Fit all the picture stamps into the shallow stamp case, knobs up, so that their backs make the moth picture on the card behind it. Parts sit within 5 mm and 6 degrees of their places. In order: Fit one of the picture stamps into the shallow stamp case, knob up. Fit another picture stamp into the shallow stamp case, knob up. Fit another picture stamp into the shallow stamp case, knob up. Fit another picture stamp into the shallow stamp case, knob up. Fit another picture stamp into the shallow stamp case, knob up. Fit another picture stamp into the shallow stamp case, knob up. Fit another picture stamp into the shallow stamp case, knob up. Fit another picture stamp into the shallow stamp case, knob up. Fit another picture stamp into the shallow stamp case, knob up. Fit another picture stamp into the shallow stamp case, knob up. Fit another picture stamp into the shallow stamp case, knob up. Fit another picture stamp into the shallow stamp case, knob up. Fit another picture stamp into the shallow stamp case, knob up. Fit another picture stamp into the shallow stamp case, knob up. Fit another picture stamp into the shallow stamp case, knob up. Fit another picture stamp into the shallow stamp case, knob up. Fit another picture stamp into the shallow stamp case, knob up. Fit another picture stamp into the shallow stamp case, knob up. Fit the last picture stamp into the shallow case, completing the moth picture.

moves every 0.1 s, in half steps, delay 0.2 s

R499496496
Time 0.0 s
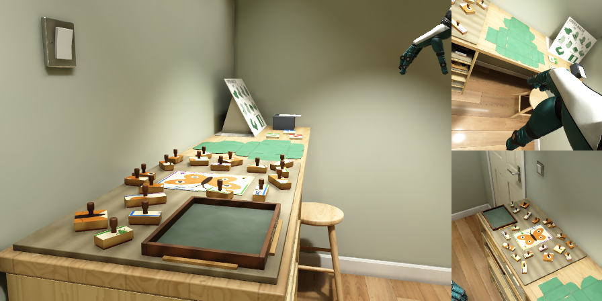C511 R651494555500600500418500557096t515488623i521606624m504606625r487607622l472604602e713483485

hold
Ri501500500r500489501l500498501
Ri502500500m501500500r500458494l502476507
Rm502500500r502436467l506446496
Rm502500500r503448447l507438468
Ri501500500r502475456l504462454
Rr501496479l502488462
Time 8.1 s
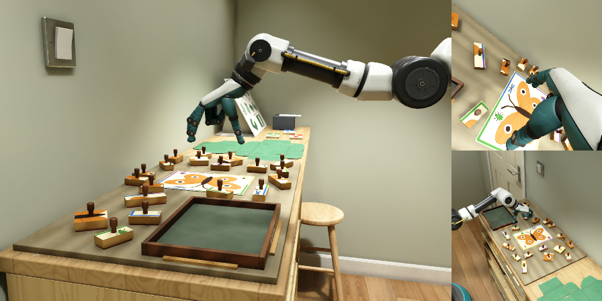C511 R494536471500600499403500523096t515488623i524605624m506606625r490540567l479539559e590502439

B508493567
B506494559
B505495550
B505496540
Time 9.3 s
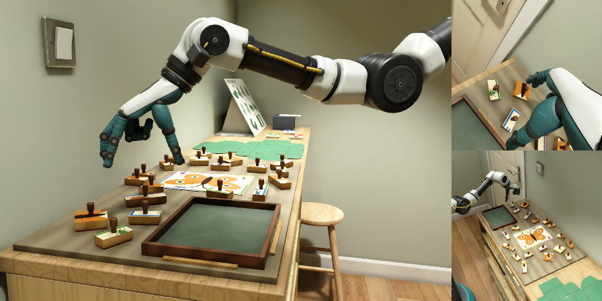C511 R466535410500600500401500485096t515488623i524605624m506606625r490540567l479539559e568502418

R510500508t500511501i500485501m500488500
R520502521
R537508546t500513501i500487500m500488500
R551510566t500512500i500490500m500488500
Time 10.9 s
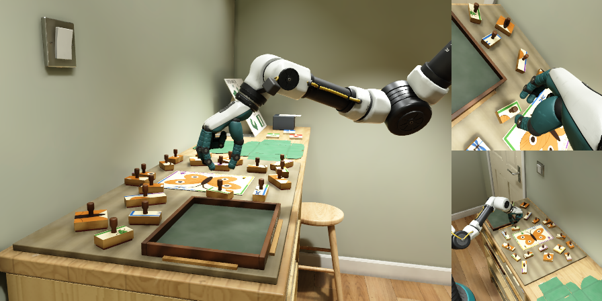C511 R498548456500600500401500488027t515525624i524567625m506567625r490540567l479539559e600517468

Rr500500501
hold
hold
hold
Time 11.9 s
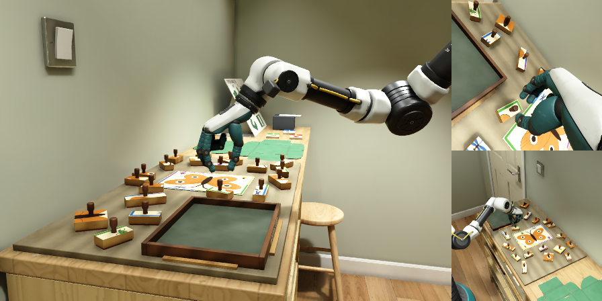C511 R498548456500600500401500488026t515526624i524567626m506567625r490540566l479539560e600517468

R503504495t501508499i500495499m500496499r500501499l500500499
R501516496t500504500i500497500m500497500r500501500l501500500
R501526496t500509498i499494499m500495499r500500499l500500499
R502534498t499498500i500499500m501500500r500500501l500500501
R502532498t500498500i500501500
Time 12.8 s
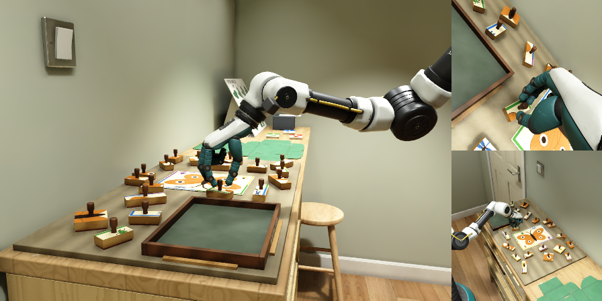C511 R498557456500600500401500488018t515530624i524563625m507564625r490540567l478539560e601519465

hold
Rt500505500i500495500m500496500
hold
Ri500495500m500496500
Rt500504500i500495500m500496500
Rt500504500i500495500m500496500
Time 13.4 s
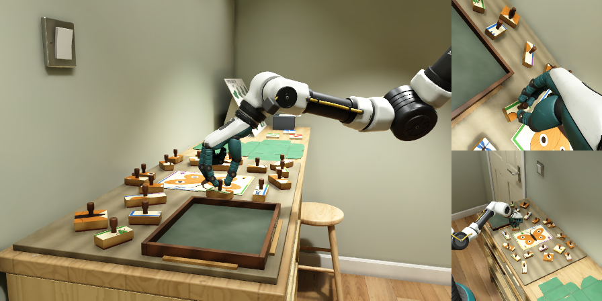C511 R498557456500600500401500488011t515534624i524559625m506560625r490540567l478539559e601519465

Rt500504500i500494500m500496500
Rt500501500i500499500m500499500r500500499
Rt500505498i499498499m500498499
Rt501510497i499496498m500496498r500500497l501500497
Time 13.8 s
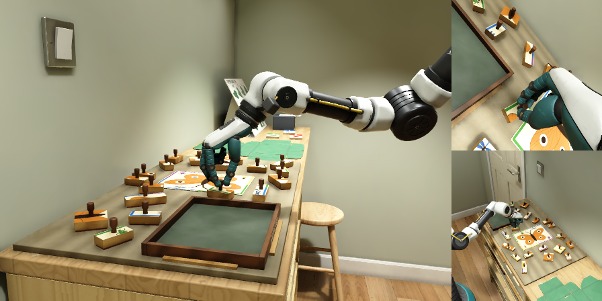C511 R498556456500600500401500488005t515536625i524555626m506557625r490540567l478539559e601519465

Rt501512496i499495498r500500497
R502490500m500495497r500500497
R502478500t501511496i499494498m499494497r500500497l501501498
R502460498r500500497l501501498
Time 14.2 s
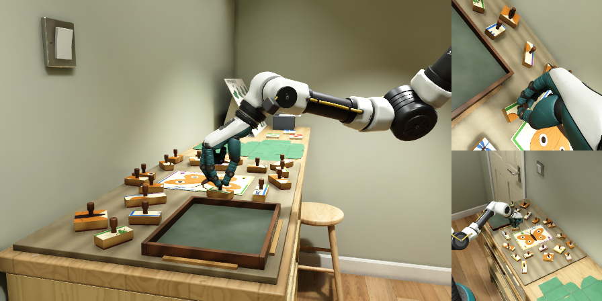C511 R498556456500600500401500488003t515538624i524554626m506557625r490540564l479539557e601519465

R501444496r500500497l501501498
R497438484498498500500t501510497m500493497r500500497l500500498
R493440471498496500500
R488456443500492500500r500501497l500500498
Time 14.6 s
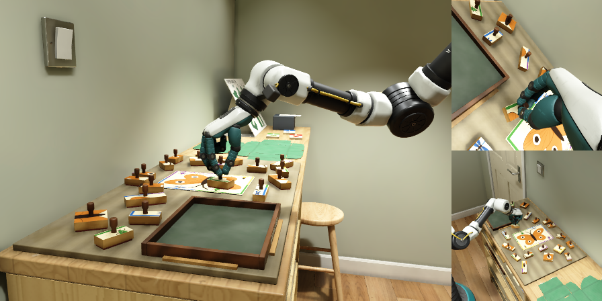C511 R498549455500600500401500488001t515539624i524553625m505557625r490540560l479540554e600518467

R481474416500488500500
R474488393500486500500
R470494379500484500500r499501499l500501499
R468496372502484500500
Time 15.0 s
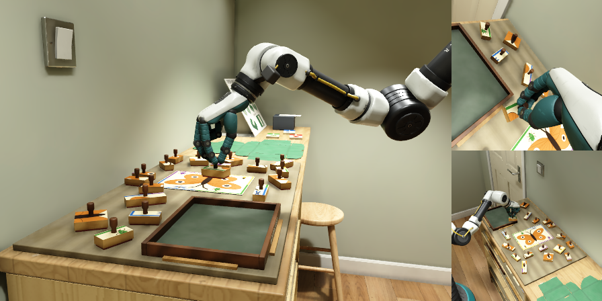C511 R496542446500600500401500483002t515538624i524553625m506557625r490541558l479540552e595518460

R468496372500484500500
R470496371500484502500r500501499l500501499
R471496375500482502500
R472496379500484502500
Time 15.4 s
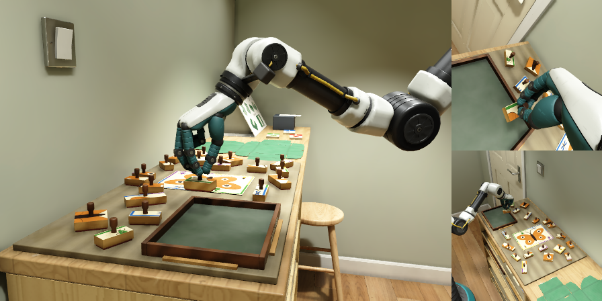C511 R488542419500600499404500471002t515538624i524553625m506557625r490542557l478541551e586520435

R473494387500484500500
R479500408500488500500
R486504433500492502500
R493516461500496502500
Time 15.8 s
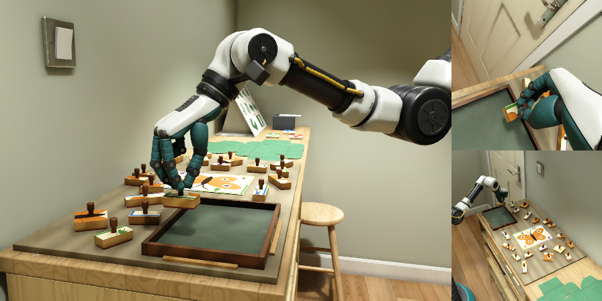C511 R483542396500600500408500461002t515538624i524553625m506557625r490542556l478542551e581515416

R498526480
R501530494
R502528498
R502518500
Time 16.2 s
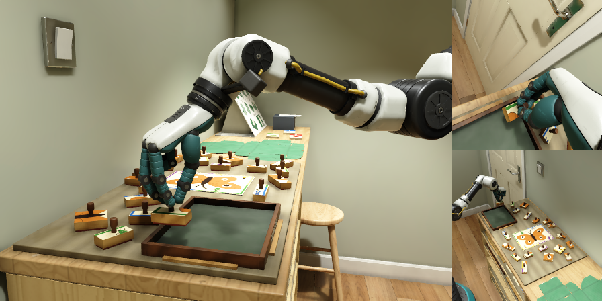C511 R481546388500600500409500458002t515538624i524553625m506557625r490542556l478542551e579512409

hold
hold
hold
hold
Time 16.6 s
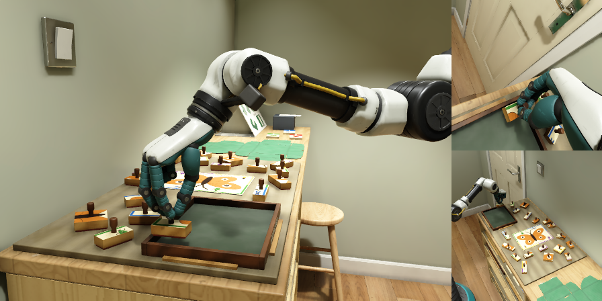C511 R481549388500600500409500458002t515538624i524553625m506557625r490542556l478542551e580513409

hold
R504498499498496500500
R504500499496492503500
R502502500496492503500
R502504498
R502504498
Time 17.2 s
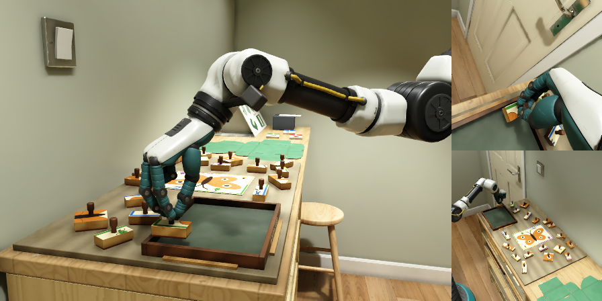C511 R481550388499600499410499456002t515538624i524553625m506557625r490542556l478542551e580513410

R504506497
R504506497
R504508497
R502506498
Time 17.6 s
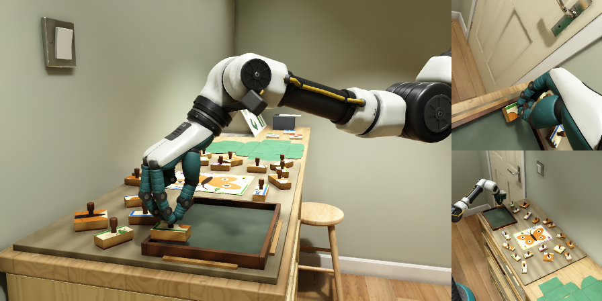C511 R481552388499600498411498455002t515538624i524553625m506557625r490542556l478542551e580514411

R499506496
R497506494
R497506496
R500506498
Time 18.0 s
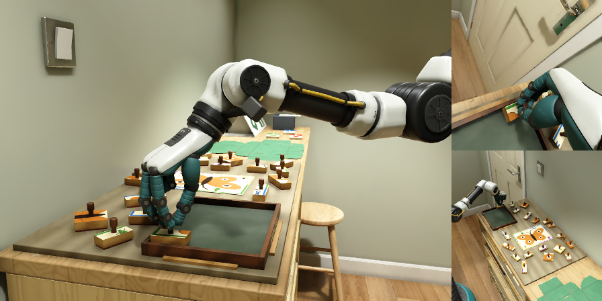C511 R480554388499600498411498455002t515538624i524553625m506557625r490542556l478542551e580514411

R502502498
R502500498
hold
hold
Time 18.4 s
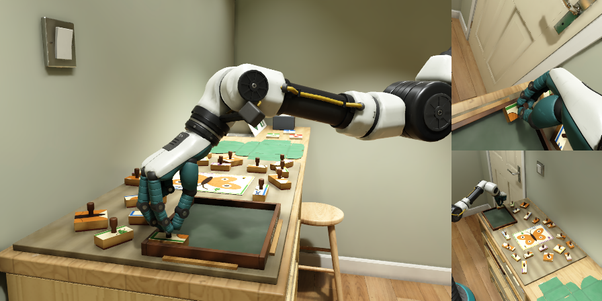C511 R480555388499600498411498455002t515538624i524552625m506557625r490542556l478542551e580513411

Rt500508498i499497499m500494498r500501500
Rt500503499i500499499m500498499r500501500
Rt500499500i500501500m500501500r500499500
Rt500497500i500504500m500504500r500499500
Rt500495500i500506500m500506500
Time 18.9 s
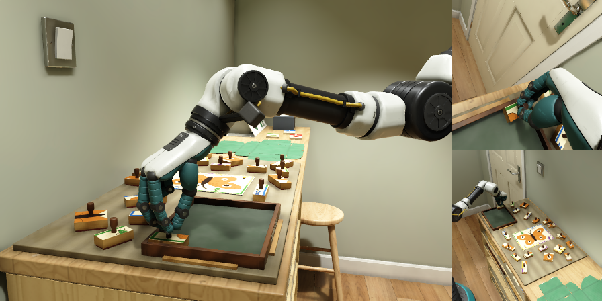C511 R480555388499600498411498455002t515538624i524552625m506557625r490543556l478542551e580513411

Rt500489500i500514501m500512500r500499504l500498504
Rt500491499i500512500m500508500l500499503
Rt500494500m500504500r500499507l501498506
Rt500499500r500499505
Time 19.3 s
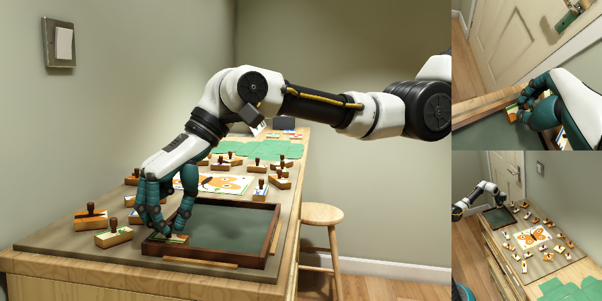C511 R480556388499600498411498455015t515532624i524559625m506563625r490542557l478541551e580513411

Ri500501500r500500504l500500503
Rr500500502l500500502
R502488500r500500502l500500502
R502478500
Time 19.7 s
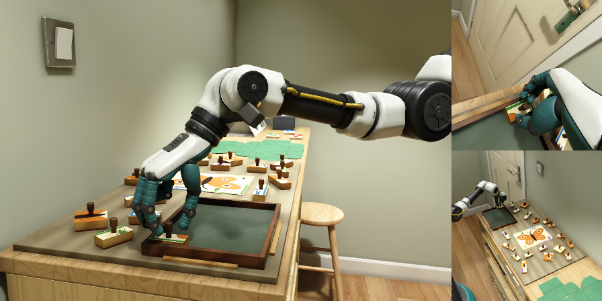C511 R480555388499600498411498455026t515526624i524567625m506568625r490540564l479540557e580513411

R504466501
R507462503500498500500
R513466518500492500500
R521476537500486500500
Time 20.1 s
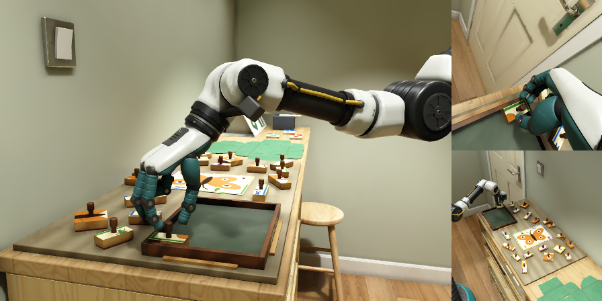C511 R480552388499600498411498455026t515526624i524568625m506567625r490540566l478539559e580513411

R532488565502478500500
R544494583502472500500
R553496600500466500500
R556496608500462500500
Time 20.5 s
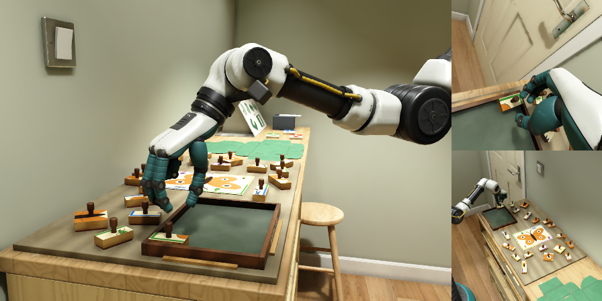C511 R483548395499600498415498447026t515526624i524568625m506567625r490540566l478539559e581516417

R557498612500460500500
R559498613502460500500
R559498613500460500500
R559496611500460500500
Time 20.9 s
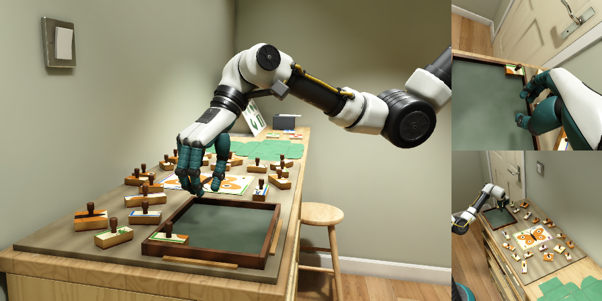C511 R493548416498600499430498428026t515526624i524568625m506567625r490540566l478539559e586519440

R560496615500460498500
R557496614500460498500
R558496615500460500500
R557498614500460500500
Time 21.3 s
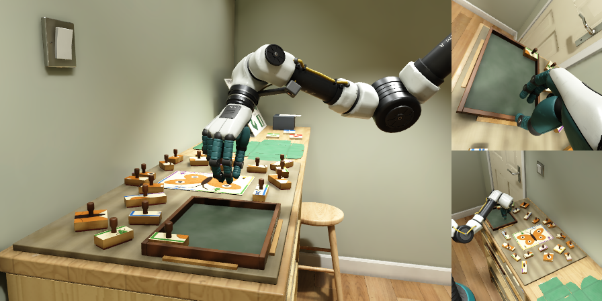C511 R504548438499600499452498412026t515526624i524568625m506567625r490540566l478539559e592513466

R559498613502460500500
R559496611502462498500
R559496611500462498500
R557496612500462498500
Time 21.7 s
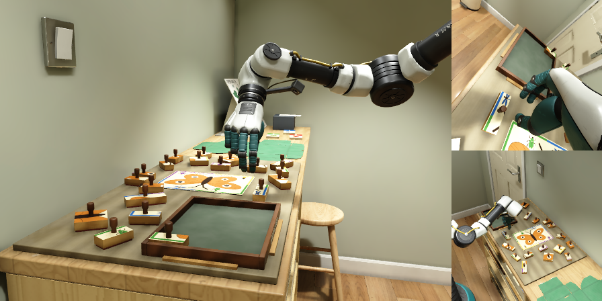C511 R515548461499600499478499402026t515526624i524568625m506567625r490540566l478539559e598500485

R557498612500460500500
R559498611502460500500
R556498604502462500500
R552496596502464500500
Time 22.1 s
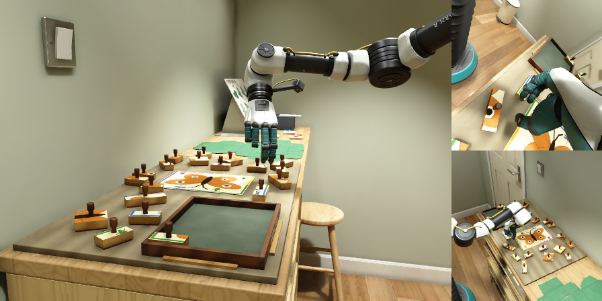C511 R525548480500600499501499400026t515526624i524568625m506567625r490540566l478539559e599490492

R543498578502470500500
R532498555502478498500
R520500529502488498500
R510498510502494500500
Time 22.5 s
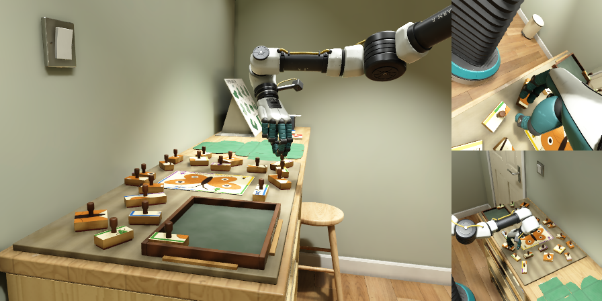C511 R535548501499600499525499403026t515526624i524568625m506567625r490540566l478539559e597487493

R506496501
hold
R504496497
hold
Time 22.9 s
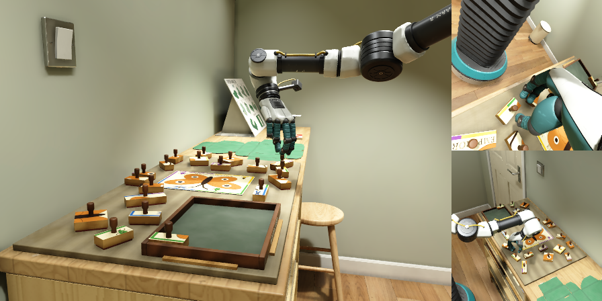C511 R538548507500600499533500406026t515526624i524568625m506567625r490540566l478539559e595487492

hold
R503500495t500504500i499496500m500496500
R505504495
R505516495
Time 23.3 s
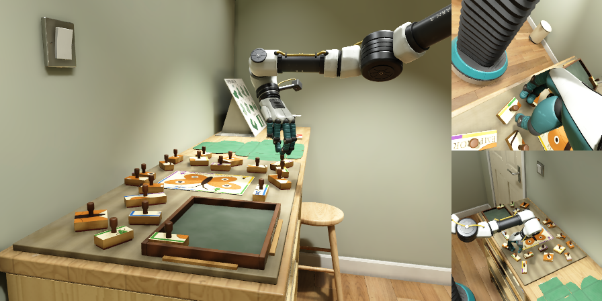C511 R538549508500600500533500406026t515526624i524568625m506567625r490540566l478539559e595487492

R505528495t500504499i500499500
R503536495t500499500i500501500m500501500
R503534495t500503499i500499500m500499500
R501520496t500507498i500497499m500496499r500500497l501500498
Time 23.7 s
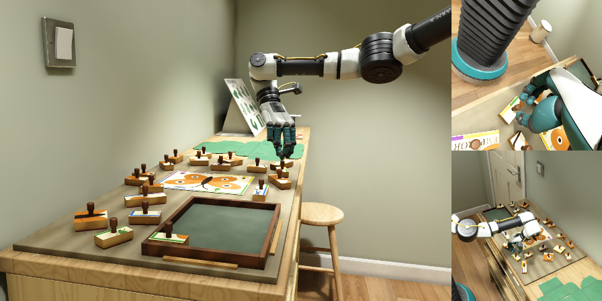C511 R538551508500600500533500406019t515530624i523564625m506564625r490540566l478539559e594489490

Rt501510497i500495499m500495498
Rt500496501i500502501m500501501r500500501l500500501
R506494497t499493502i500502501r500500502
Rt499492503
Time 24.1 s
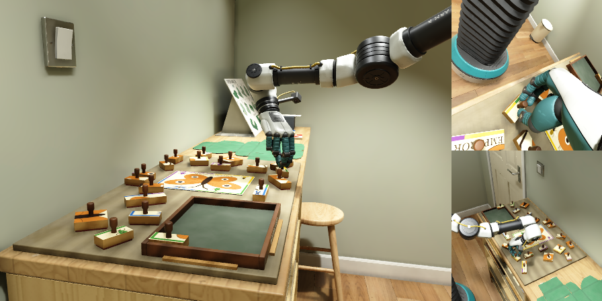C511 R538557507500600500533500406009t516537622i523561624m506561624r490540564l479540558e590491486

R506494497500500500500t500497501r500500501
Rt500505500i500495500m500495500
Rt500507500
R503496495i500495500m500494500
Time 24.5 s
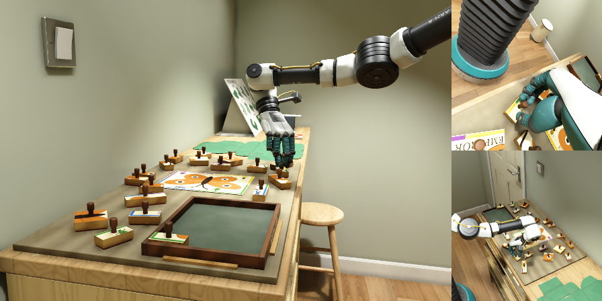C511 R538557508500600500533500406019t515529625i523563625m506563626r490540566l478539560e590491487

Rt500505500i500495500m500494500
Rt500506500i500495500m500494500
Rt500501500i500500499m500494500
R505496495t500505498i500498499m500498498
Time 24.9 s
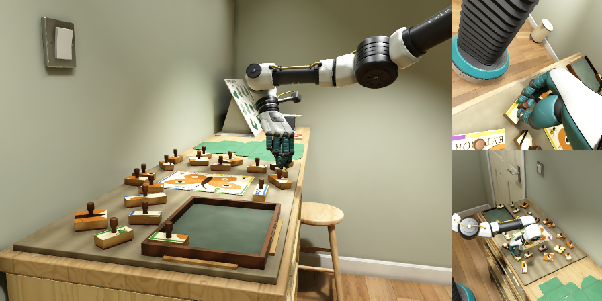C511 R538557508500600500533500406007t515536625i524558626m506557626r490540566l478539560e590491486

Rt501510496i499496498m500497497r500500498l501500498
R505494495t501511496i499495499r500500497
R505482495t501509497l501500497
R505468495r500500497
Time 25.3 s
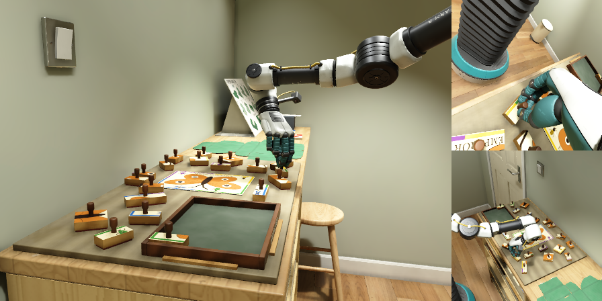C511 R538557507500600500533500406005t515536625i524558625m506554626r490540566l478539560e590491486

R505450495i499494498r500500497l500500498
R502438491500502500500r500500497l500500498
R496436478500506500500
R489444459500510500500i498494498r500500497l500501498
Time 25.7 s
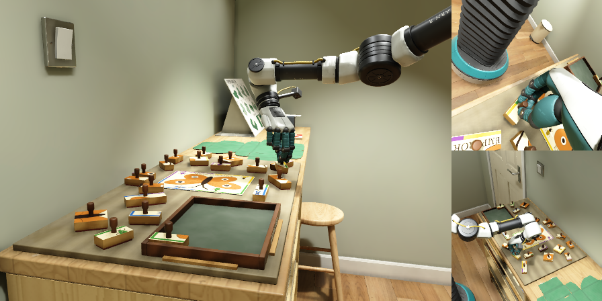C511 R538553507500600500533500406003t515538624i524558626m506554625r490540562l479540556e594489490

R481464432500516500500l500501498
R472480412500524500500t501509497i498493498r500501497l500501498
R464492393498530500500t501510497l500501498
R461496385498534500500t501511496i498492497m500497498l500501498
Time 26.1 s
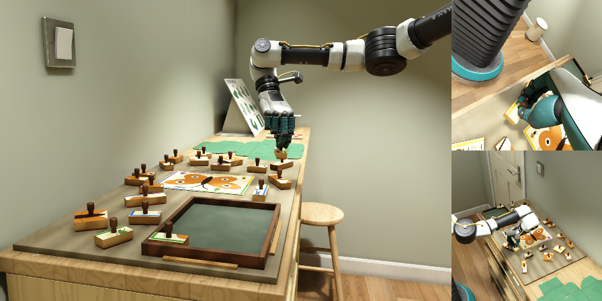C511 R536543501500600500527500404003t515538624i524558626m506554625r490540559l479540554e599484496

R460498381498536500500r499501499
R458498382498540500500m500497499
R458496384500542502500r499501499
R458496384500542502500
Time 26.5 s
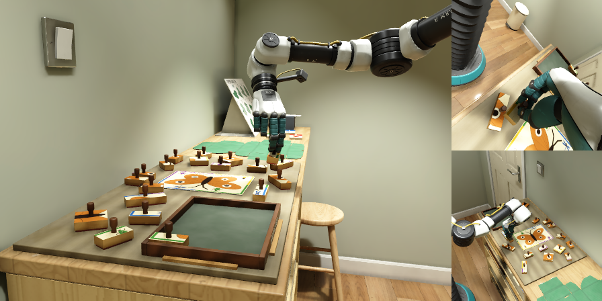C511 R530542482500600500509500400003t515538624i524558626m506554624r490541557l478541552e602486496

R459498386500542502500
R459498388498544500500r500502499
R459496388498546500500
R459496388500548502500
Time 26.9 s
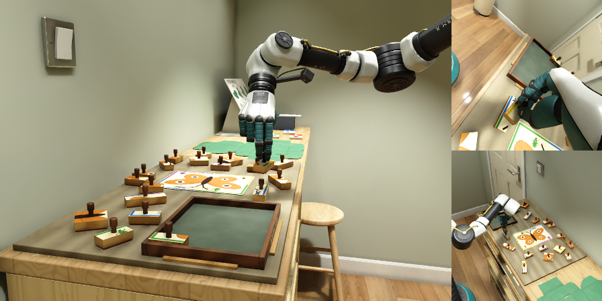C511 R520542457500600500478500402003t515538624i523558626m506554625r490542556l478542551e601496490

R459496389500548502500
R462496391500548500500
R462496395500550500500
R462498393502552500500
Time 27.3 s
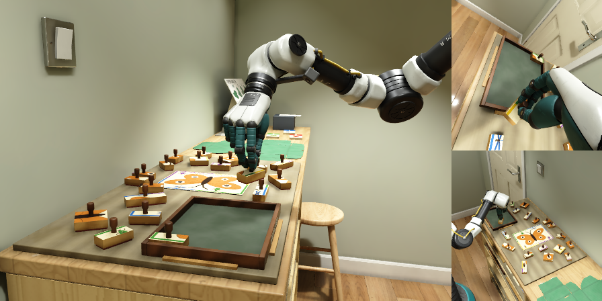C511 R512542435500600500449500414003t515538624i523558626m506554625r490543556l478542551e598513472

R462498395502552502500
R465498397502552502500
R465498397502554500500
R466498401502554500500
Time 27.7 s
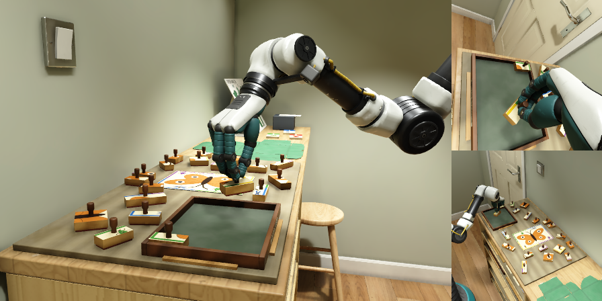C511 R506542417500600499426500433003t515538624i523558626m506554625r490543556l478542551e594524442

R469498408502550500500
R473500418502546502500
R481504438502534502500
R486510458502524502500
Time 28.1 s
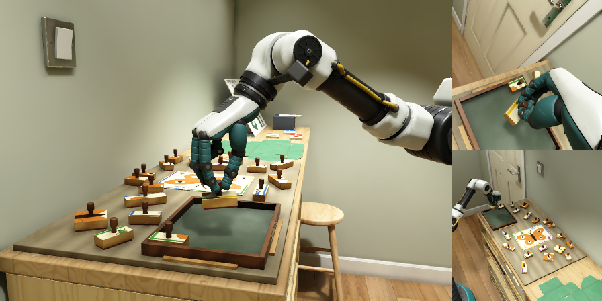C511 R498542397500600499407500464003t515538624i523558626m506554625r490543556l478542551e593523412

R494522479
R498532490500506500500
R504534497
R502524500
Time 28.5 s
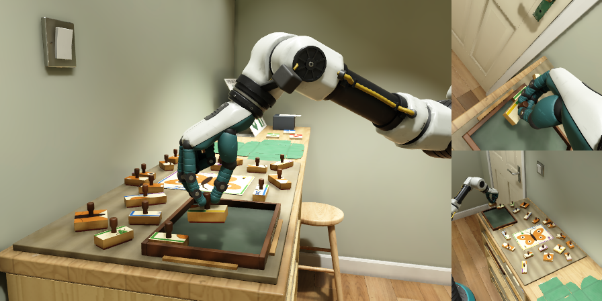C511 R494544385500600500401500486003t515538624i523558626m506554625r490543556l478542551e593520401

R502510500
hold
hold
hold
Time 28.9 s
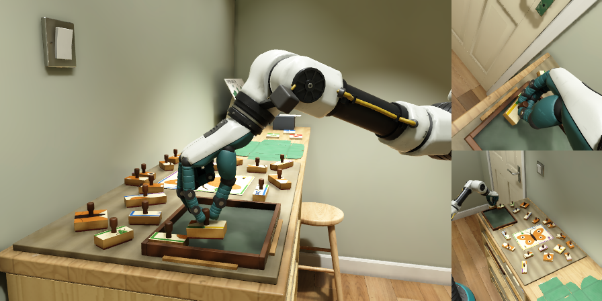C511 R494550385500600500401500486003t515538624i523558626m506554625r490543556l478542551e594521402

R504498499499502504500
R504498501493506507500
R504500501491508508500
R504500501493506507500i499491497m500498500
R504504499497504505500
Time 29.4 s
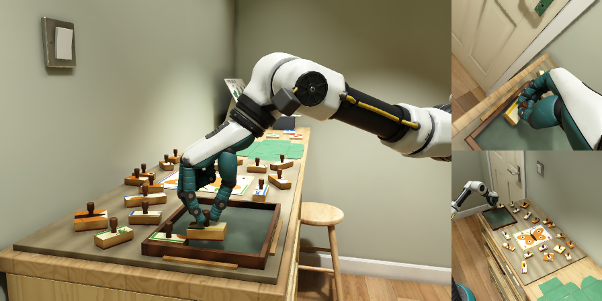C511 R494550385499600499401499487003t515538624i523558626m506554625r490543556l478542551e595522402

R504506499498502502500
R502504500
R502504500
R502506500
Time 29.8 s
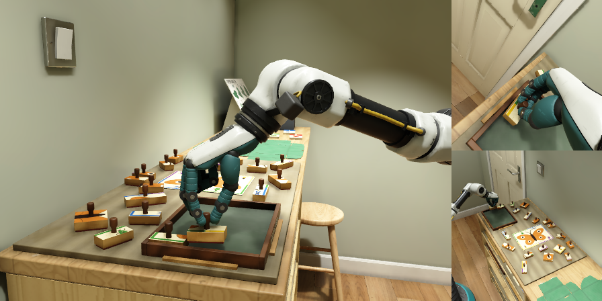C511 R494551386495600495401494491002t515538624i525557626m506554626r490543556l478542551e597523403

R502508500
R502508498
R499506496
R497508494
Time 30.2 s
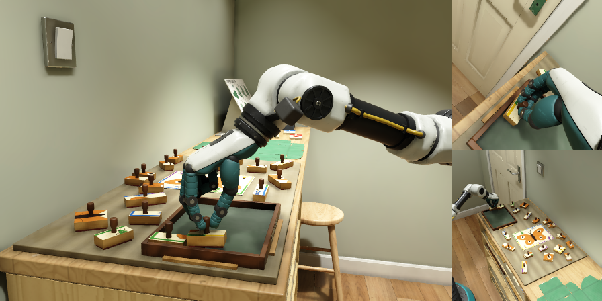C511 R494553386495600495401494491002t515538624i525557626m506554626r490543556l478542551e598523403

R502496498
R504496499
hold
hold
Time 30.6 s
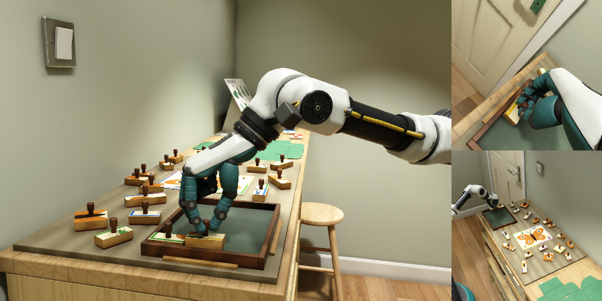C511 R494554386495600495401494491002t514538624i524556625m506554626r490543556l478542551e597523403

hold
hold
R502488500
R502480498
